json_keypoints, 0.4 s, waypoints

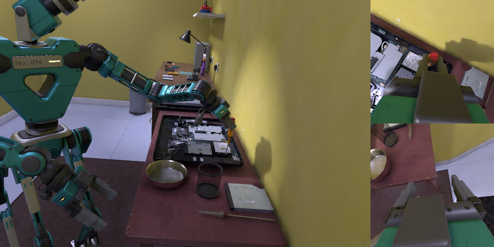R 582 -27 86, 48 57 -67, 72 -69 -6, 94. L 547 559 169, 32 63 -71, 90 -44 1, 24. Camera 1057 -265 549, -63 68 -38, 71 70 8
{"right": {"points": [524.0, -94.9, 166.1, 540.4, 12.2, 89.1, 622.8, -66.2, 82.1]}, "left": {"points": [508.9, 483.2, 253.6, 566.5, 549.2, 168.9, 527.4, 568.6, 168.6]}}

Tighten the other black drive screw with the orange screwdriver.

{"right": {"points": [524.0, -95.2, 166.0, 540.4, 11.9, 89.1, 622.9, -66.5, 82.0]}, "left": {"points": [546.5, 473.3, 252.1, 558.6, 558.3, 167.6, 538.6, 558.8, 167.6]}}
